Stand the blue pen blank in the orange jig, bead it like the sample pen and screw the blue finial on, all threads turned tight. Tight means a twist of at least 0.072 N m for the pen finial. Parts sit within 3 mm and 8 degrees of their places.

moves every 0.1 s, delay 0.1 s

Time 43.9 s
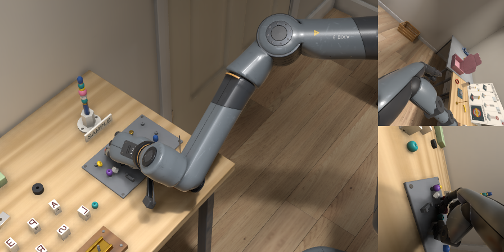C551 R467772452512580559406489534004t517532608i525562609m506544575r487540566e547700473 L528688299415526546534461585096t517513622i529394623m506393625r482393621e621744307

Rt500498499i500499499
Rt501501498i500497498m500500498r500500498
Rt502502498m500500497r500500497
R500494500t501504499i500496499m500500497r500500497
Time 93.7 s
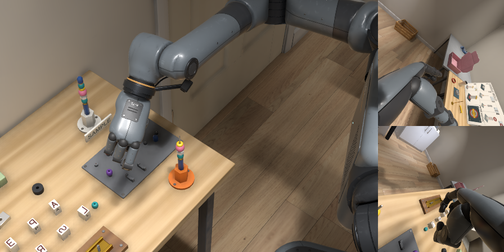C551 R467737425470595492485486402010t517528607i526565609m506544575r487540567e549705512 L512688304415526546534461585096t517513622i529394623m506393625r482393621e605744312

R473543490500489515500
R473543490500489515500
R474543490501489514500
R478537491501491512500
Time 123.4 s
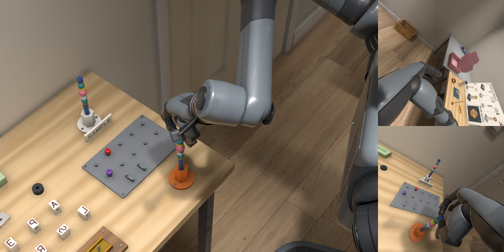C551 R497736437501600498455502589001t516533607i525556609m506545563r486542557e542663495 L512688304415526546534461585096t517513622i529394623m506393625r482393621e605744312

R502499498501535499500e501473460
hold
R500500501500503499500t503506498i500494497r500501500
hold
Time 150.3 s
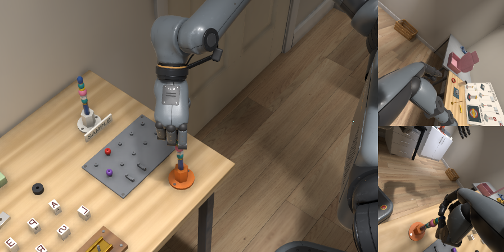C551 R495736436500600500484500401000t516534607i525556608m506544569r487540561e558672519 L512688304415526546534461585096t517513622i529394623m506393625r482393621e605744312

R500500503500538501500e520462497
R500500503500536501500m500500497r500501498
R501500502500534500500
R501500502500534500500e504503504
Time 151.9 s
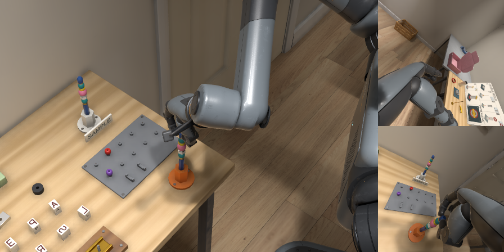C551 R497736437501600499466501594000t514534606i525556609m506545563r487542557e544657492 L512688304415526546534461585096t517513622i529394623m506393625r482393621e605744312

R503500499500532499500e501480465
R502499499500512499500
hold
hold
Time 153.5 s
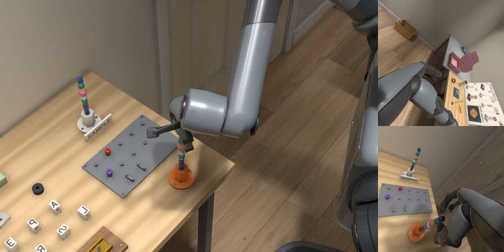C551 R497736437502600499480501598013t516526607i526566609m506544569r487542561e546646480 L512688304415526546534461585096t517513622i529394623m506393625r482393621e605744312

Rt501502500i500497500m500499506r500498505
R501500500500501500500t501504500i500495500r500499503
R502500499500502500500t500504500
Ri500495500
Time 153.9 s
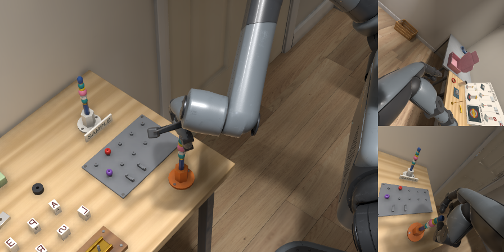C551 R498736437502600499481501598007t517529607i525562609m506543575r487540566e546646480 L512688304415526546534461585096t517513622i529394623m506393625r482393621e605744312

Rt500502500i500495500
Rt500502500i499495500
R500500500500501500500t500502500i499495500
R500500500500505500500t500500499i500498498m500500499
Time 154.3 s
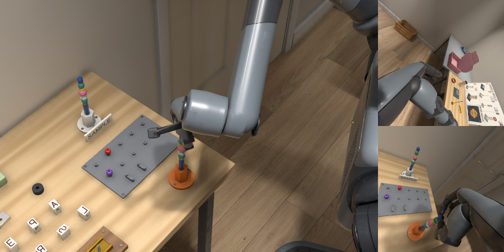C551 R498736437502600499481501598002t517531608i525557609m506543575r487540567e546646479 L512688304415526546534461585096t517513622i529394623m506393625r482393621e605744312

R499501500500510500500t501505497i500495496m500500497r500500498
R499501500500513500500t502510495i500492494r500500497
R498500500500512500500t502510496i499491495m500500497r500500497
R499500500500507500500t502511496i499490495m500500497r500500497
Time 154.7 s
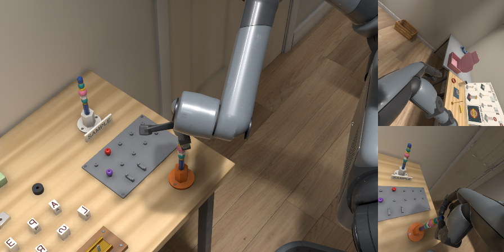C551 R498736437501600499494501600001t517532607i525556608m506544573r487540565e545647478 L512688304415526546534461585096t517513622i529394623m506393625r482393621e605744312

Rm500500497r500500497
Rt502511496m500500497r500500497
Ri499489494m500500497r500500497
Rt502508497i499492496
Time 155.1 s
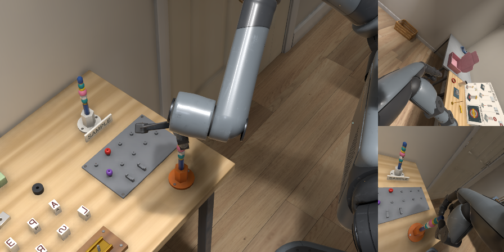C551 R497736437501600500500500600001t516533607i525556609m506544569r487540561e544648477 L512688304415526546534461585096t517513622i529394623m506393625r482393621e605744312

R500500500t501503499i500497499m500500501r500500501
R500499500t500499500i500501500m500500502
Rt500499500
R500500500499497500500t500498500i500502500
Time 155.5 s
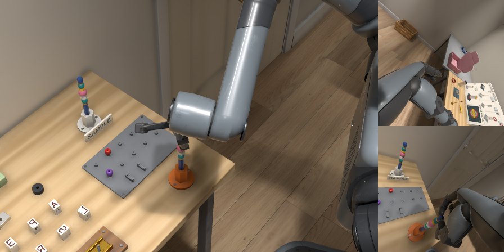C551 R497736437501600499500501600002t516532607i525557609m506544569r487540561e544648477 L512688304415526546534461585096t517513622i529394623m506393625r482393621e605744312

R500500501499480500500t500497500i500502500e506493509
R499500502500461500500t501495500i501506500m500500501r500500501
R499500502500452501500t501497500i501506500m500500503r500500503
R499500502500450501500t501500500m500500504r500500504e519493534
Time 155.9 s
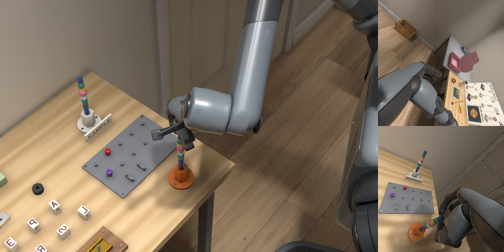C551 R497736437502600499463501593008t517528607i525561609m506544570r487540562e547645481 L512688304415526546534460585096t517513622i529394623m506393625r482393621e605744312

R499500501500450500500m500500504r500500504
R499499500500450500500
R498500500499449500500e524506543
R498500500499449501500r500500501
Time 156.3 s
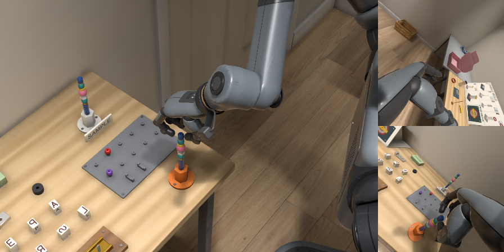C551 R496736437502600501410501544009t517528607i526564609m506543574r487540566e555645496 L512688304415526546534460585096t517513622i529394623m506393625r482393621e605744312

R499500500499450501500
R499500500499451500500e523510530
R498500500500453500500
R498500499500456500500e513491502
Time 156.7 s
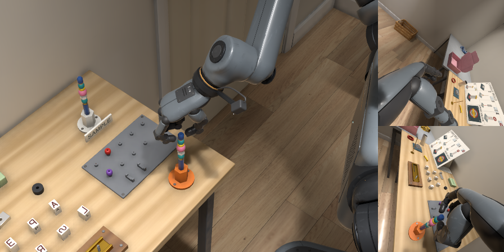C551 R496736437501600501404501472009t517528607i526564609m506543574r487540567e564649512 L512688304415526546534461585096t517513622i529394623m506393625r482393621e605744312

R499500499499462500500e508481489
R498498499499470501500e502485488
R498498499499475501500e497505503
R499499499500476500500e493528518
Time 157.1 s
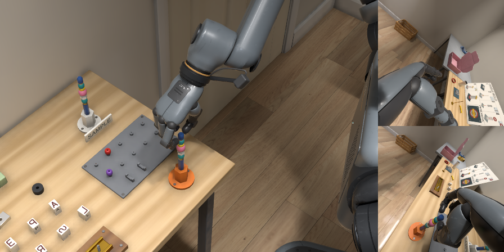C551 R495736436500600500427500431009t517528607i526564609m506543574r487540567e568644510 L512688304415526546534460585096t517513622i529394623m506393625r482393621e605744312

R499501500500472500500e489547527
R500501500500466500500e484555523
R500500500500464500500
R501500499500476499500
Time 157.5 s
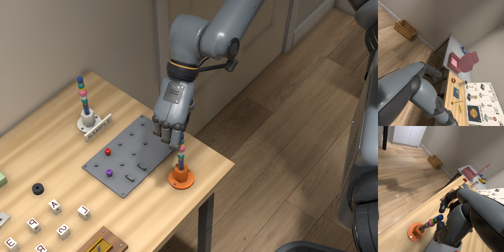C551 R495736436499600499468499405009t517528607i526564609m506543574r487540567e563660519 L512688304415526546534461585096t517513622i529394623m506393625r482393621e605744312

R501499499500490499500
R501499499500498500500
R500500500
hold
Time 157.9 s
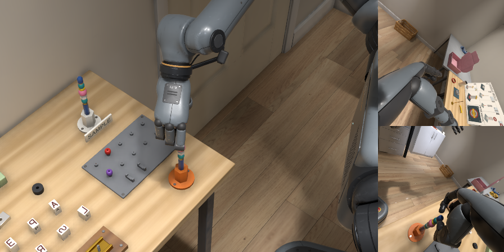C551 R495735436499600499482499402009t517528607i526564609m506543574r487540567e560667519 L512688304415526546534460585096t517513622i529394623m506393625r482393621e605744312

hold
hold
R500500501500502500500t500504501i500495500
R500500501500504500500
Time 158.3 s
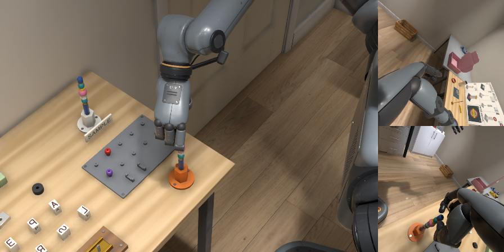C551 R495736436499600499482499402009t517528607i526564609m506543574r487540567e560667519 L512688304415526546534461585096t517513622i529394623m506393625r482393621e605744312

Rt500504500i500495500
Ri500495500
Rt500502500i500495500
R500500500501502500500t501501499i500497498
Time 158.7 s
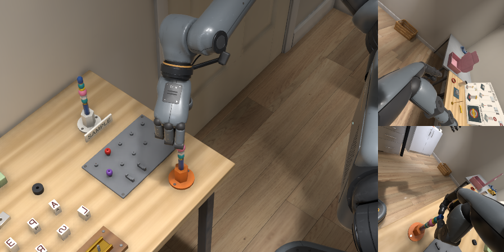C551 R495736436499600499479499402002t517532608i525558610m506543574r487540567e561666520 L512688304415526546534461585096t517513622i529394623m506393625r482393621e605744312

R500500501501516500500t501509495i499491494m500500498r500500498
R500501501500529500500t503516491i499486490m500500497r500500497e514471496
R500500501500533500500t503517490i499485489m500500497r500500497
R500499501500532500500t505518491i499483489m500500497r500500497e512465487
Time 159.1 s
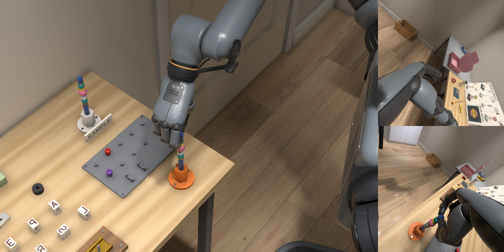C551 R495736436500600500453500412000t515534607i525556608m506544572r487540564e564660519 L512688304415526546534461585096t517513622i529394623m506393625r482393621e605744312

R501499501500532500500m500500497r500500497e509483495
R502500501500533500500t506518491m500500497r500500497e503506506
R501500502500536501500i499483488m500500497r500500497
R500500503500540501500
